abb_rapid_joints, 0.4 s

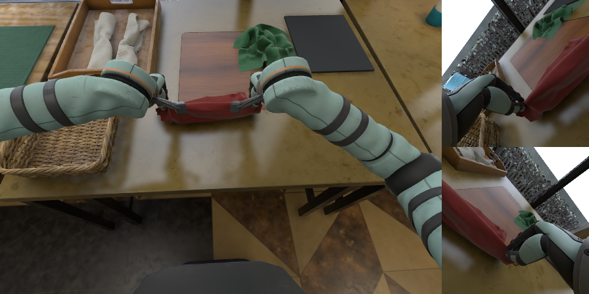R joints 56 37 -37 115 59 -116 96, 562 -111 64, 10 0 -100, 100 1 10, 0, tips 13 30 104, 18 41 105, 4 40 105. L joints 76 53 -63 116 65 -99 111, 563 114 66, 10 0 -99, -99 0 -10, 0, tips 12 -31 106, 18 -42 106, 2 -40 106. Torso joints 143. Base. Head -3 46. Camera 207 -4 482, 48 -4 -88, -5 -100 1
T_ROB_R: MoveAbsJ [56.5,37.1,-37.4,115.3,59.5,-115.5,96.1], vmax, fine, tool0;
T_ROB_R: g_MoveTo 0.0;
T_ROB_R: Set_thumb [12.7,29.8,104.1];
T_ROB_R: Set_index [18.0,40.7,104.7];
T_ROB_R: Set_middle [4.2,40.1,105.0];
T_ROB_L: MoveAbsJ [75.9,52.9,-63.3,116.3,64.7,-99.4,110.5], vmax, fine, tool0;
T_ROB_L: g_MoveTo 0.0;
T_ROB_L: Set_thumb [12.4,-30.6,105.6];
T_ROB_L: Set_index [18.3,-42.4,105.6];
T_ROB_L: Set_middle [2.0,-40.3,106.4];
Set_torso [142.9];
Set_base [0.0,0.0,0.0];
Set_head [-3.0,45.9];

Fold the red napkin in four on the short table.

T_ROB_R: MoveAbsJ [52.8,37.2,-38.8,119.0,57.5,-116.4,98.2], vmax, fine, tool0;
T_ROB_R: Set_thumb [14.5,43.2,99.4];
T_ROB_R: Set_index [16.7,32.4,100.9];
T_ROB_R: Set_middle [3.8,36.3,102.7];
T_ROB_L: MoveAbsJ [73.0,53.0,-64.6,120.0,62.6,-101.2,114.0], vmax, fine, tool0;
T_ROB_L: Set_thumb [14.1,-50.2,98.6];
T_ROB_L: Set_index [17.0,-32.2,101.4];
T_ROB_L: Set_middle [4.0,-33.2,102.7];
Set_base [-0.1,0.0,0.0];
